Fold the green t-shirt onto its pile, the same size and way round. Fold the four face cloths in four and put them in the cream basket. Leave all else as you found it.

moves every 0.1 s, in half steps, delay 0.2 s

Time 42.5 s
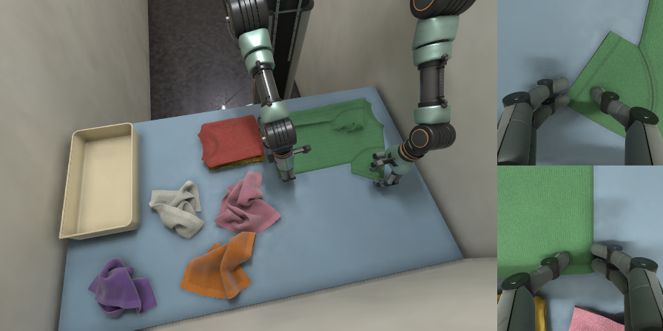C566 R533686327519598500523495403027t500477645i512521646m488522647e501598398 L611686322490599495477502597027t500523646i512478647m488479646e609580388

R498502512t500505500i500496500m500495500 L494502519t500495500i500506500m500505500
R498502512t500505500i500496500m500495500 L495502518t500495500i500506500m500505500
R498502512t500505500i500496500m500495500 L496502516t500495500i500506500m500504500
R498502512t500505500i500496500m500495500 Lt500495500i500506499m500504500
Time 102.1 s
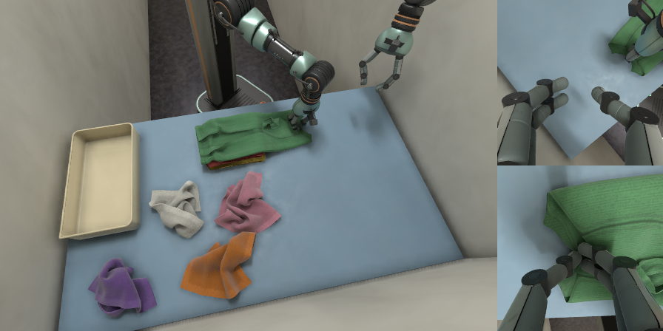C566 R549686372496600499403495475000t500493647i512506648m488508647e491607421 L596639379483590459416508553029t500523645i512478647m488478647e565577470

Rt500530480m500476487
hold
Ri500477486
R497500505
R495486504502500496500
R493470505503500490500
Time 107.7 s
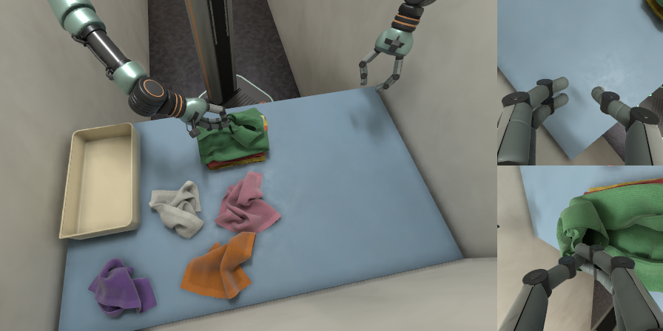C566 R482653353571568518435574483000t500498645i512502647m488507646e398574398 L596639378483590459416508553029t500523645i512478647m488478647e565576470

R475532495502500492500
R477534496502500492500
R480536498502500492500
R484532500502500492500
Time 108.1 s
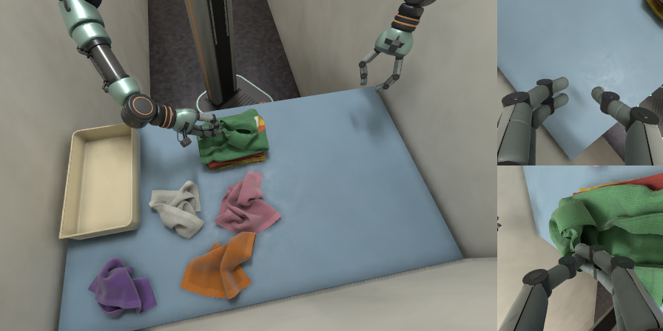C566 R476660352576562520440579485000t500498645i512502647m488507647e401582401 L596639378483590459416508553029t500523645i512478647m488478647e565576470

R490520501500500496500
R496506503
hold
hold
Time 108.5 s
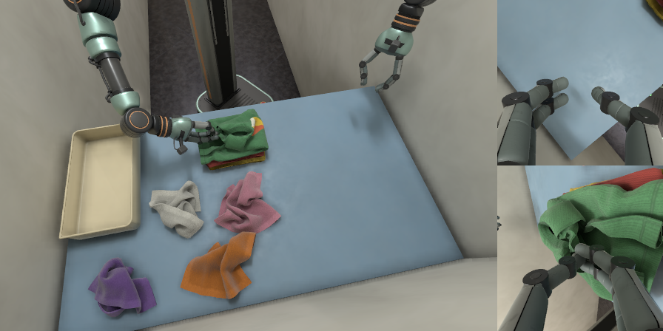C566 R473666351579557521445582486000t500498645i512502647m488507647e406590403 L596639378483590459416508553029t500523645i512478647m488478647e565576470

hold
hold
R501496503
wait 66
R495502502499500502500
R487508500498500504500
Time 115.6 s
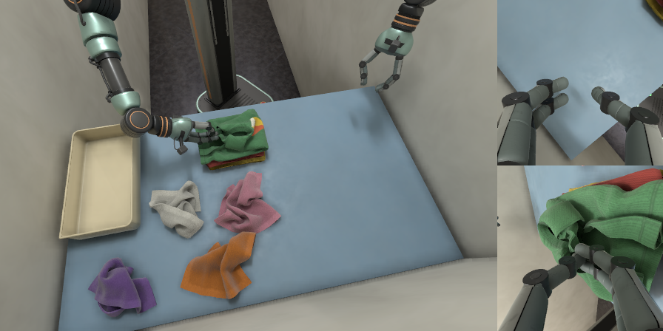C566 R473667351579558521444582486000t500498645i512502647m488507647e406590403 L596639378483590459416508553029t500523645i512478647m488478647e565576470

R484512500499500506500
R485512499498500508500
R491506500
hold
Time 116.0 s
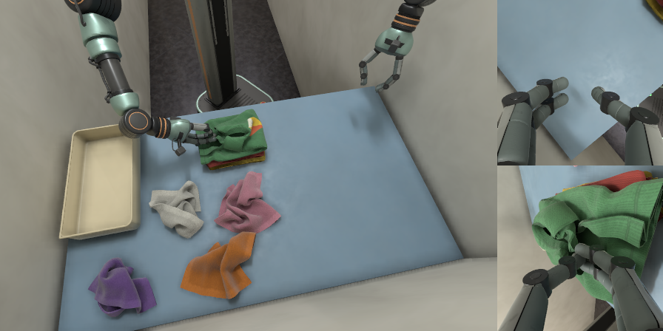C566 R471669350577560520442580485000t500498645i512502647m488507647e406590403 L596639378483590459416508553029t500523645i512478647m488478647e565576470

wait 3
R498496504499500502500
R498496504497500505500t500521486i500482489m500481490
R498494504498500508500t500503495i500499496m500496496
R499494502499500506500t500485500i500515499m500511499
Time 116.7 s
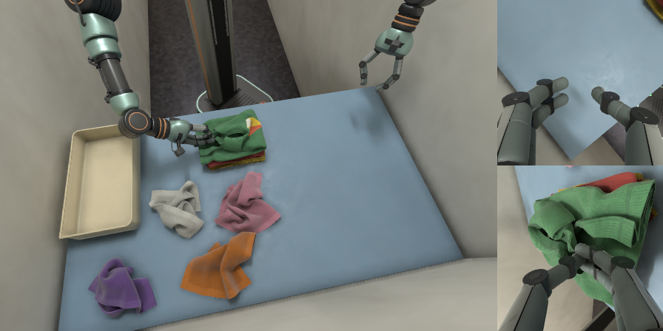C566 R470670350576562520440578485000t500498645i512502647m488507647e406590403 L596639378483590459416508553029t500523645i512478647m488478647e565576470

R499494502499500506500t500480501i500519500m500515500
R499494502498500508500t500478502i500520501m500516501
R498494504498500508500t500489501i500511501m500509501
R496494503498500508500t500497501i500504501m500503501
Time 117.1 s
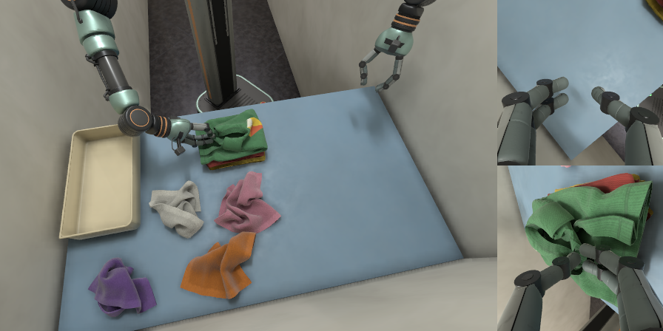C566 R470669350573566519436575484007t500488644i512511645m488513645e405588403 L596639378483590459416508553029t500523645i512478647m488478647e565576470

R490494501496500511500
R485494499494500515500m500499500
R479492497495500518500i500499500
R475492495495500518500
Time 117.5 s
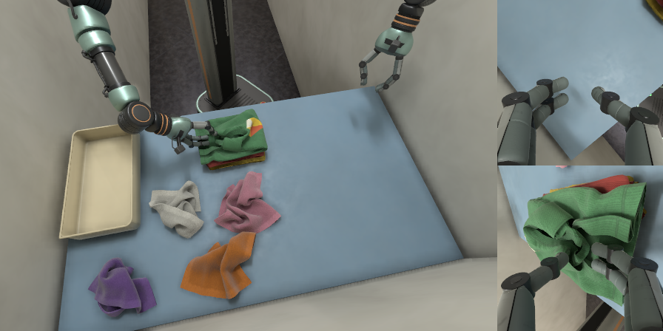C566 R469669350568571518431570482028t500477646i512522647m488522647e402585402 L596639378483590459416508553029t500523645i512478647m488478647e565576470

R472492496495500518500
R476490498495500518500
R480484498497500519500
R488478498497500519500
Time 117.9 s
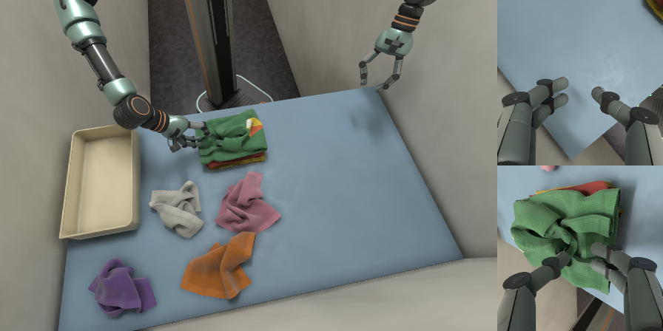C566 R463668348558580515423560480027t500478646i512521647m488521646e399578400 L596639378483590459416508553029t500523645i512478647m488478647e565576470

R493472501495500518500
R495466502495500518500
R495466502496500516500
R496470500496500511500
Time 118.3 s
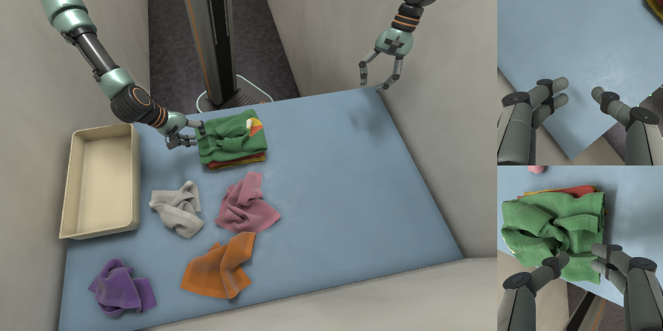C566 R460665347547588512415548478027t500478646i512521647m488521646e397569396 L596639378483590459416508553029t500523645i512478647m488478647e565576470

R497470501497500510500
R501478503498500508500e551402439
Re541438459
R502494505
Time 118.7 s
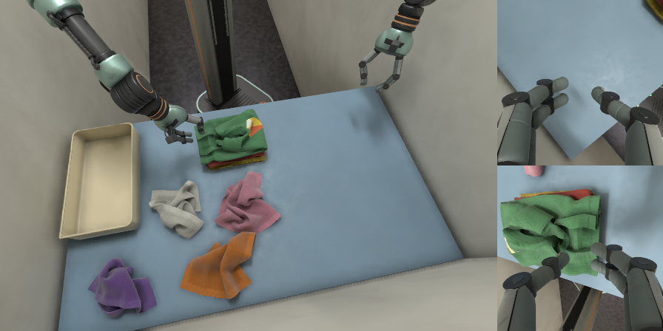C566 R459659347538592510411539477027t500478646i512521647m488521646e399551387 L596639378483590459416508553029t500523645i512478647m488478647e565576470

hold
hold
hold
hold
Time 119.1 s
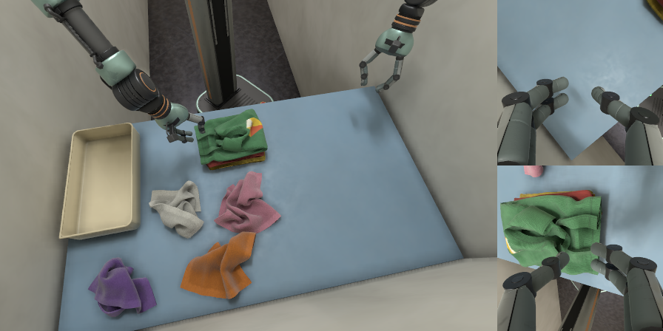C566 R460658347536593509410537477027t500478646i512521647m488521646e404544382 L596639378483590459416508553029t500523645i512478647m488478647e565577470

hold
R500494509498494499500
R500494513496486498500
R499494518496478498500e486516513
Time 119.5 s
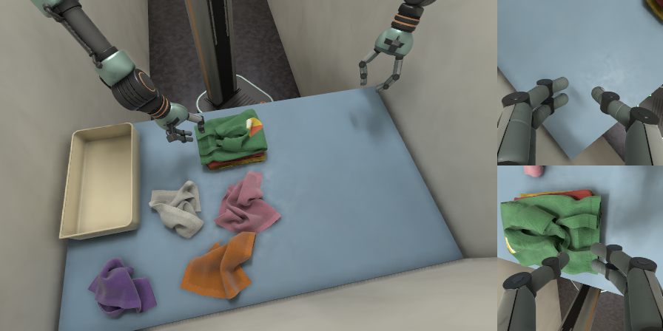C566 R460658347536593509410538477027t500478646i512521647m488521646e404544382 L596639378483590459416508553029t500523645i512478647m488478647e565577470

R501494519495470497500e481526517
R502496522493462496500e479536522
R504498523489456496500e479546525
R508500523486450497500e481556531
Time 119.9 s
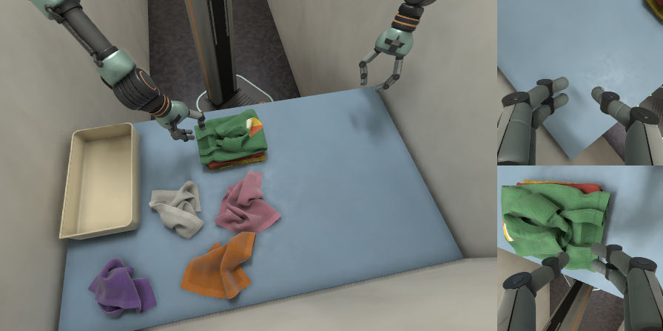C566 R460658349536592513416538462027t500478646i512521647m488521646e401548385 L596639378483590459416508553029t500523645i512478647m488478647e565577470

R514502521486446497500e487568532
R520504518485444499500
R525506513482442499500
R528506506481444501500
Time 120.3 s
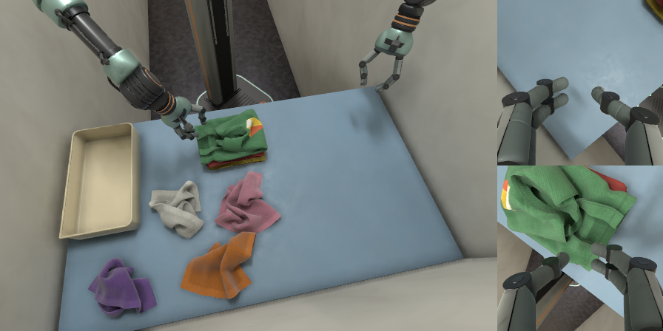C566 R462659353533593517436535432027t500478646i512521647m488521646e398558391 L596639378483590459416508553029t500523645i512478647m488478647e565576470

R536506501480446503500
R541502495479448505500
R543498492478452506500
R545492488480456507500
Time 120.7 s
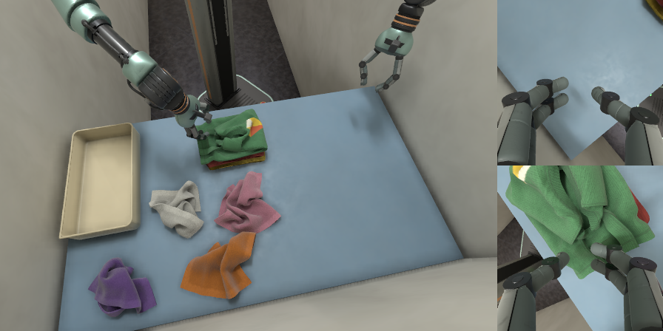C566 R468661354525595517470524408027t500478646i512521647m488521646e400575396 L596639378483590459416508553029t500523645i512478647m488478647e565577470

R545488488482462508500
R542486489483468507500
R538484489485474506500
R530482491490480506500
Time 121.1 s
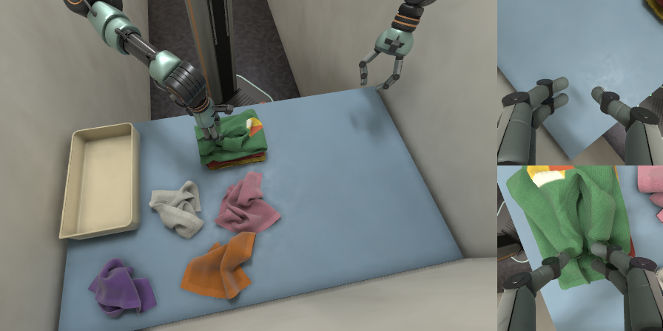C566 R478660351516598510501510400027t500478646i512521647m488521646e410590399 L596639378483590459416508553029t500523645i512478647m488478647e565577470

R523484495493486505500
R515490497494492503500
R506494501
R501496503
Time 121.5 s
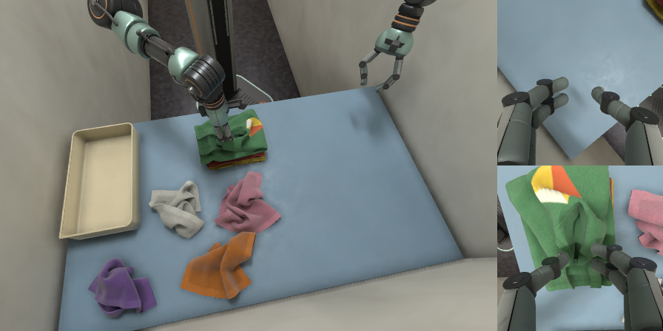C566 R485657349511599504516502401027t500478646i512521647m488521646e419597400 L596639378483590459416508553029t500523645i512478647m488478647e565577470

hold
hold
hold
R499512502
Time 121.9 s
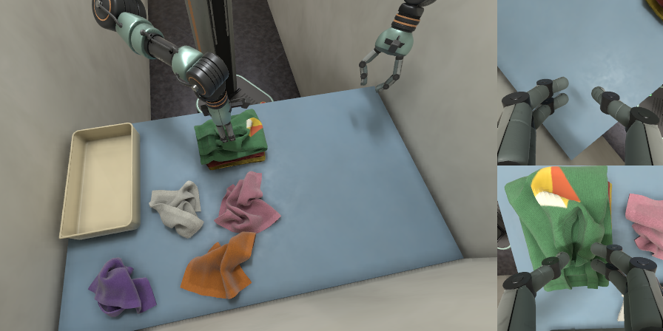C566 R485657348510599503518501402027t500478646i512521647m488521646e420598400 L596639378483590459416508553029t500523645i512478647m488478647e565577470

R498526499500498500500
R498532499
R498530499
R498530499
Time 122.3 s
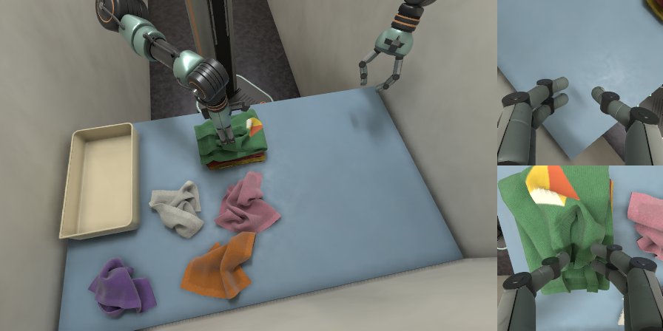C566 R485660348510599503518501402027t500478646i512521647m488521646e421599401 L596639378483590459416508553029t500523645i512478647m488478647e565577470

R498530499
R496532498
R496528498
R500516500
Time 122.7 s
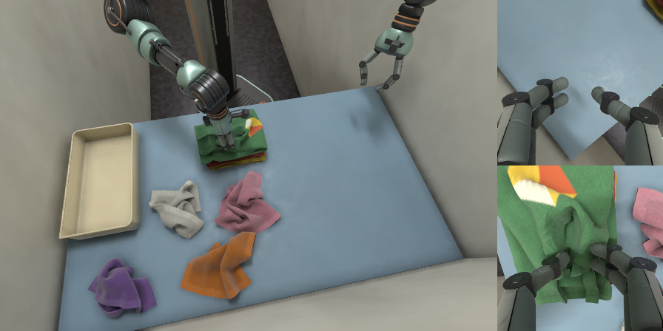C566 R485667347510599503519501402027t500478646i512521647m488521646e424602403 L596639378483590459416508553029t500523645i512478647m488478647e565577470

R499504502
hold
hold
hold
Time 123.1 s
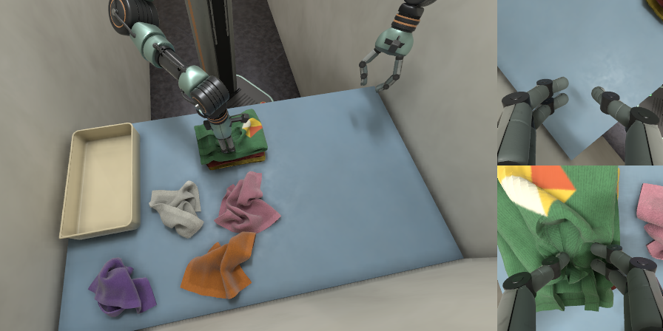C566 R485671347510599503519501402026t500478646i512521647m488521646e426603404 L596639378483590459416508553029t500523645i512478647m488478647e565577470

R500498504t500504500i500496500m500497500
R499498506t500506500i500495500m500495500
R498498508i500495500
R498496508t500506500i500495500m500495500
R498496508t500506500i500495500m500495500
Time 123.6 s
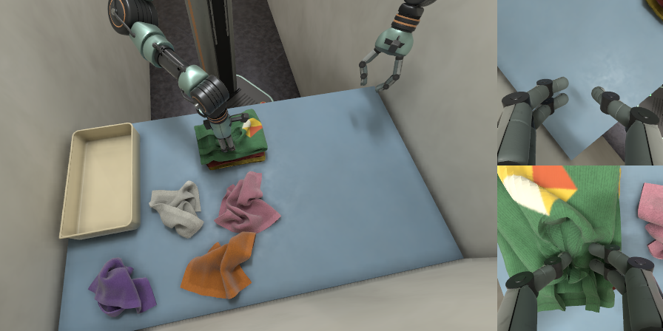C566 R485671347510599503518501402020t500482646i512518647m488518646e425603404 L596639378483590459416508553029t500523645i512478647m488478647e565577470

Rt500506500i500494500m500495500
Rt500506500i500494500m500495500
R500498504t500506500i500494500m500495500
Rt500506500i500494500m500495500
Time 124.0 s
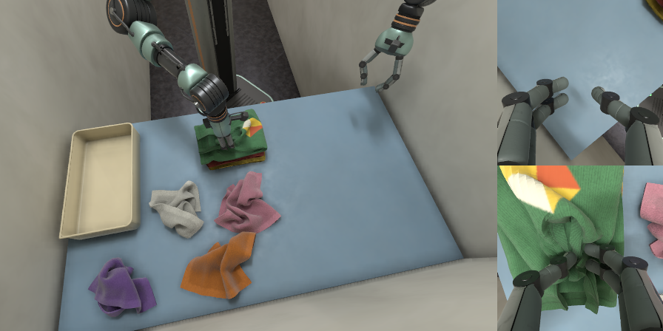C566 R484671348510599503519501402008t500488646i512513647m488513647e424603405 L596639378483590459416508553029t500523645i512478647m488478647e565577470

Rt500507500i500494500m500495500
Rt500507499i500493499m500494500
Rt500503499i500492499m500494500
Rt500503498i500491498m500492499
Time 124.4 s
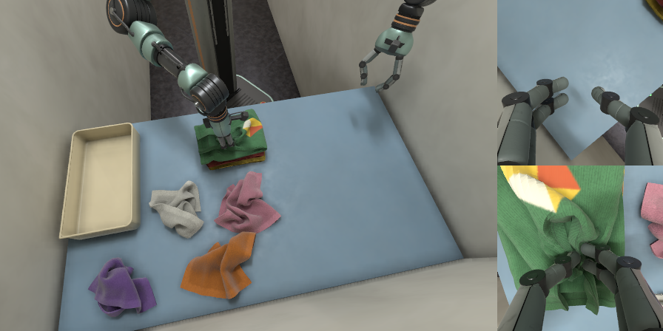C566 R484671348510599503519501402000t500492647i512509648m488510647e424603405 L596639378483590459416508553029t500523645i512478647m488478647e565577470

Ri500496498m500491498
Rt500512495i500491496m500492496
Rt500524488i500483491m500485492
Rt500533480i500475486m500477486
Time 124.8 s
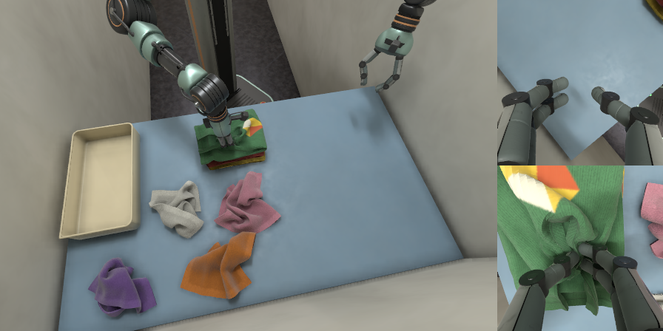C566 R484671348510599503519501402000t500490648i512507648m488506648e424603405 L596639378483590459416508553029t500523645i512478647m488478647e565577470

Rt500534477i500473484m500475485
Rt500533478
R495494497i500474485
R491488491500500496500
R487482486501500494500
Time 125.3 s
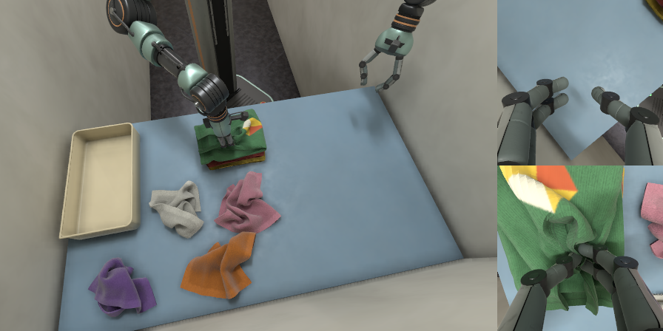C566 R484671348510599503519501402000t500494646i512506648m488507647e424603405 L596639378483590459416508553029t500523645i512478647m488478647e565577470

R484482487501500494500
R485482485501500494500
R485482485502500492500
R487480486502500492500
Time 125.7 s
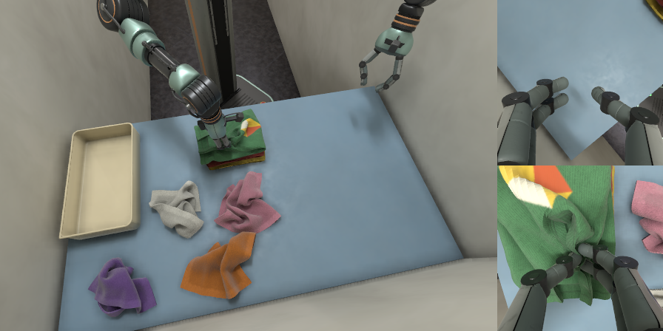C566 R482668345514599504519501402000t500494646i512506648m488507647e421600402 L596639378483590459416508553029t500523645i512478647m488478647e565577470

R487480486501500494500
R490486490500500496500
hold
hold
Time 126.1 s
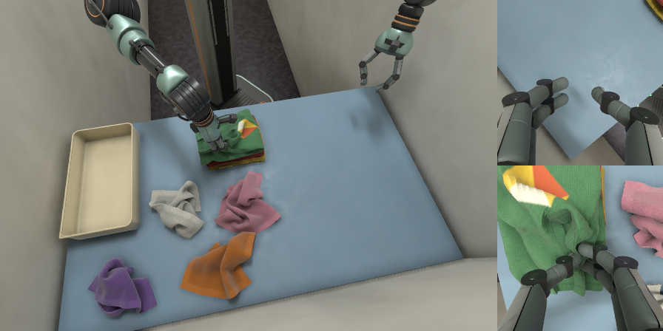C566 R479665341519598505519501402000t500494646i512506648m488507647e417595399 L596639378483590459416508553029t500523645i512478647m488478647e565577470

R500496504
hold
hold
hold
R512480511498500504500
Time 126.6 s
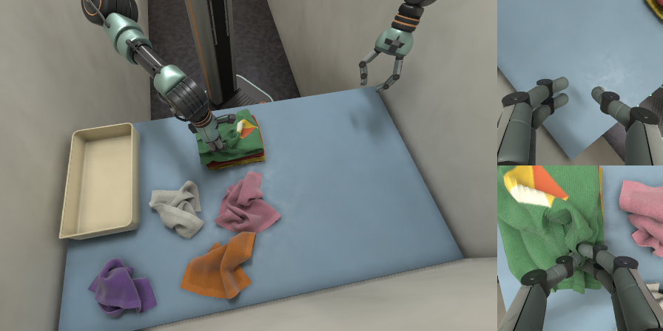C566 R479664341520598505519501402000t500494646i512506648m488507647e416594399 L596639378483590459416508553029t500523645i512478647m488478647e565577470

R526464519498500508500
R533458523498500508500
R533460523498500508500
R531464522497500510500
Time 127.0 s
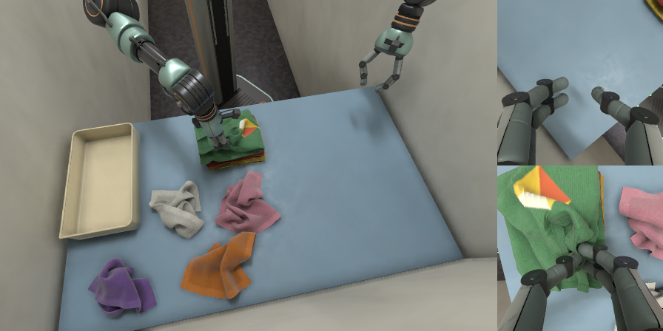C566 R482660343516599504519501402000t500494646i512506648m488507647e417595399 L596639378483590459416508553029t500523645i512478647m488478647e565577470

R531468522497500510500
R531474522498500508500
R531478522500500509500
R532482520500500509500
